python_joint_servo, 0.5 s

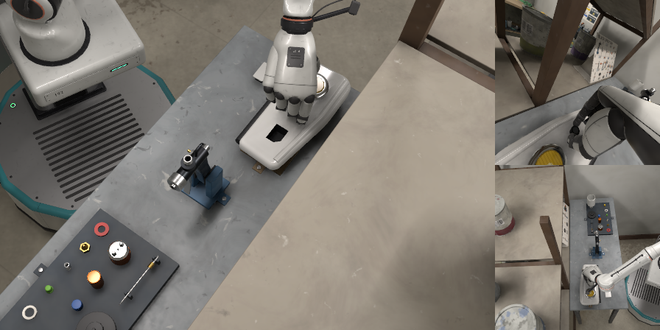R joints -49 25 92 -65 75 88, 572 384 78, 8 6 -99, 79 -61 3, 7, tips 22 46 176, 22 86 178, 9 63 89, -14 60 80, -31 59 73. Torso joints 386. Camera 1078 -128 1198, -36 27 -89, 51 86 5
arm.servo_j([-0.860, 0.435, 1.598, -1.130, 1.305, 1.540])
arm.gripper.move(0.007)
arm.move_thumb(0.022, 0.046, 0.176)
arm.move_index(0.022, 0.086, 0.178)
arm.move_middle(0.009, 0.063, 0.089)
arm.move_ring(-0.014, 0.060, 0.080)
arm.move_little(-0.031, 0.059, 0.073)
torso.move(0.386)

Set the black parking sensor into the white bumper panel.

arm.servo_j([-0.860, 0.437, 1.600, -1.129, 1.300, 1.544])
arm.gripper.move(0.006)
arm.move_ring(-0.014, 0.060, 0.079)
arm.move_little(-0.030, 0.059, 0.073)
